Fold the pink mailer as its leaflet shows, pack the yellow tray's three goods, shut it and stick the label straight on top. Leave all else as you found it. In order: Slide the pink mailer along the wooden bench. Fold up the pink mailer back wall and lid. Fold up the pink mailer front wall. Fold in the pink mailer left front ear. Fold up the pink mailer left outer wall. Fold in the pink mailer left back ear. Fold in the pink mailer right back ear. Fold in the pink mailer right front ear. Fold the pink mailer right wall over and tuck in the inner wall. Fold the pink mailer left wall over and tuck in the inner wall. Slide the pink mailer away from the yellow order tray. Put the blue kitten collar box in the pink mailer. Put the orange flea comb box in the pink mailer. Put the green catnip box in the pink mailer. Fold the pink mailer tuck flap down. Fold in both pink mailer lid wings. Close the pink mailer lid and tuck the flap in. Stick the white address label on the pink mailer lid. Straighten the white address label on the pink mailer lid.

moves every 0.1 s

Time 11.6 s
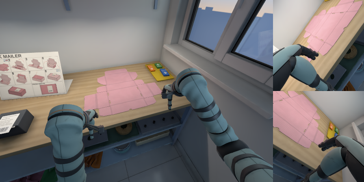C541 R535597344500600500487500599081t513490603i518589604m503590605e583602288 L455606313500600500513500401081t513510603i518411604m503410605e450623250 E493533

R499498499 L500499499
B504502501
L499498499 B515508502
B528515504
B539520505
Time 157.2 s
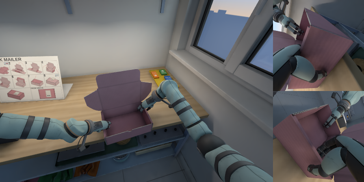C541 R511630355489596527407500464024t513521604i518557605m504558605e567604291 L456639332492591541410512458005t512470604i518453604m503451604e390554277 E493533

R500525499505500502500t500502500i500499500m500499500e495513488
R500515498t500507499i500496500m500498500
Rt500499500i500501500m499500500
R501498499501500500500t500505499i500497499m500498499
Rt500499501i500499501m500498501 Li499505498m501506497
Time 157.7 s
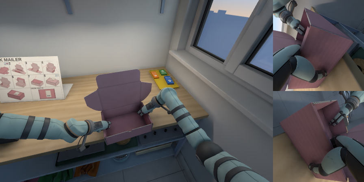C541 R511638356487594532407500464018t513525604i518555605m503556605e566608287 L456639332492591541410512458005t512470604i518453604m503451604e390554277 E493533

Rt500502501i500497501m500496501
Rt500502501i500497501m500496501
Rt500504500i500494500m500494500
Rt500505500i500493500m500494500
Rt500505500i500493500m500494500
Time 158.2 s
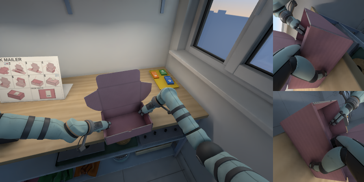C541 R511637356487594532407500464010t513528605i518550606m503551606e566608287 L456639332492591541410512458005t512470604i517453604m504451604e390554277 E493533

Rt499500500i500499499
R500499499t500506498i499495498m500498499
Rt501512495i499491496m500497497
Rt502517493i499488495m501495496
R500499499 L501498499500500501500
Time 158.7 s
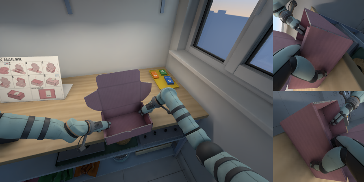C541 R511638356487594532407500464005t513530604i517547605m503548605e566608287 L456639332492591541410512458005t513470604i517453604m504451604e390554277 E493533

R501504499504499502500 L502501499497501506500
R501509498507498503500m500495498 L503505500495502510500
R501511498505499502500 L503506501497502508500
R501513499 L502508500
R500514500500500500500 L500511500500500501500
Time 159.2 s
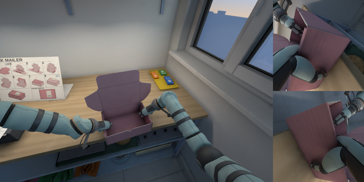C540 R511640357484591539407499462004t511530604i517546605m504547604e566611286 L456641333484591538409500460005t512470604i517454604m504453603e397548284 E493533

R500516500 L500514500t503484494i500505498m499501500
R501518500500500500500 L500517501501500501500
R501520501 L500519501
R502521501501499500500
R502519502
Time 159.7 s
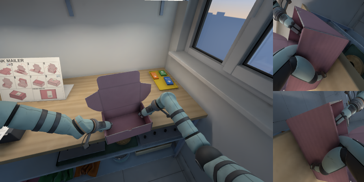C540 R511642358485591539407500463005t510528604i517544604m504545604e565611288 L457642335482591537409499458005t510471604i517454604m503452603e398549287 E493533

R500503505499500500500 L500502505500500500500
hold
Lt504484495
R500503499
Li500505498
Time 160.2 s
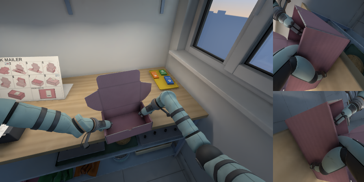C541 R511641357486592538407501464005t511528604i517545604m504545604e566610287 L457641334482592535409498458005t510471604i517454604m503452604e399547285 E493533

R500502500 L500502500
Re500505499 L500501500e496505499
Re502510501 Lm500502499e496506500
Re504515503 Le495506501
Re505517505 Le495506501
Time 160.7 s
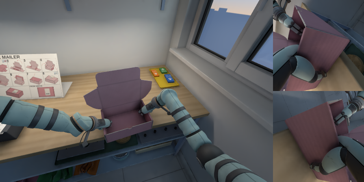C541 R511637355486592538407501464005t511528604i517545604m504545604e567610285 L457637332482592536409498458005t511470604i517454604m503452604e398544283 E493533

Re505519506 Le494507501
Re505519506 Le494507501
Re505517506 Le495507501
R500503500e504515505 L500502500e496507501
Re502511503 L500503500
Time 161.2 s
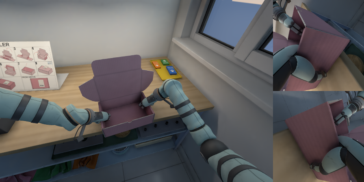C544 R512626349486592538407501464005t511528604i517545604m504545604e571607283 L458626325482592536409498458005t511470604i517454604m503452604e397533278 E493533

R500504499
hold
hold
hold
R500503500
hold
